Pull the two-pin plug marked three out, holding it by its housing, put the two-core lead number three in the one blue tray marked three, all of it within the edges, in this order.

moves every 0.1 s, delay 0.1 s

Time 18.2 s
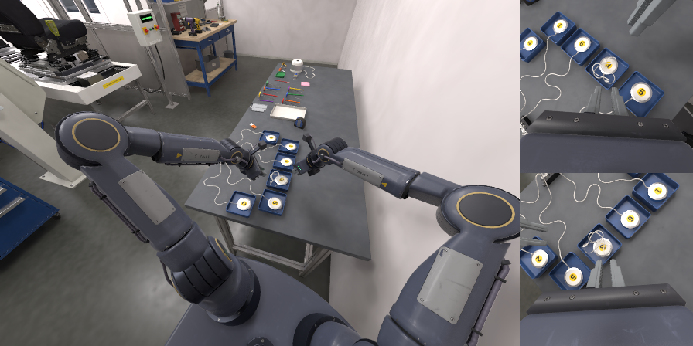C550 R538643372471587541585503553014e596574285 L503643371548581533536516408018e423554311

hold
hold
hold
hold
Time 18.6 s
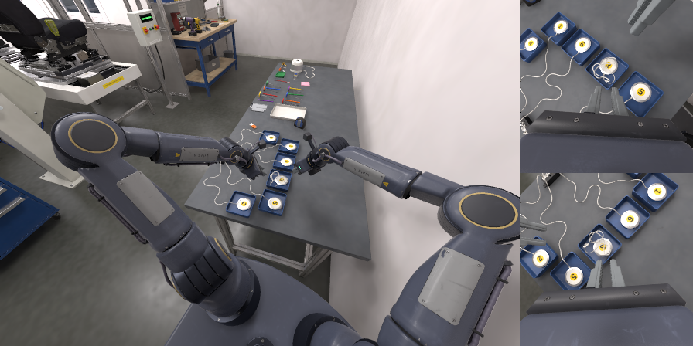C550 R538642372471587541585503553014e596573284 L503643371548581533536516408018e422554310

hold
hold
hold
hold
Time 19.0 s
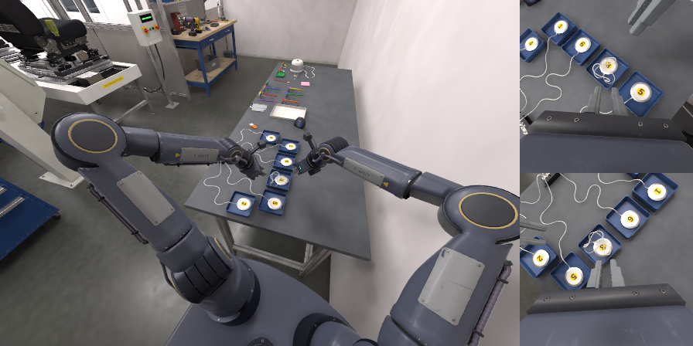C550 R538642372471587541585503553014e596573284 L503643371548581533536516408018e422554310

hold
hold
hold
hold
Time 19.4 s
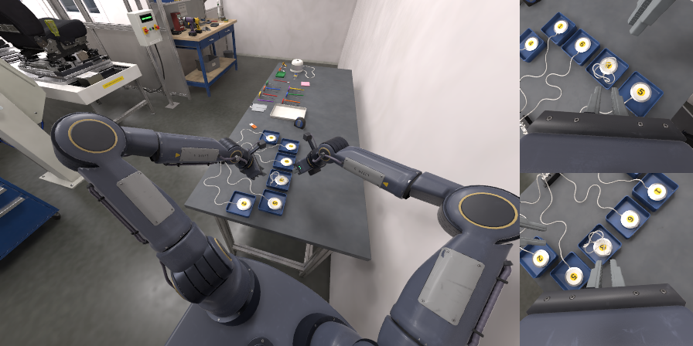C550 R538642372471587541585503553014e596574284 L503643371548581533536516408018e422554310

hold
hold
hold
hold
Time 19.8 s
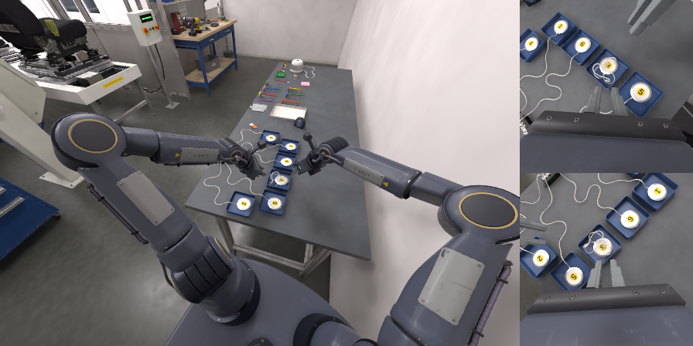C550 R538642372471587541585503553014e596574284 L503643371548581533536516408018e422554310

done
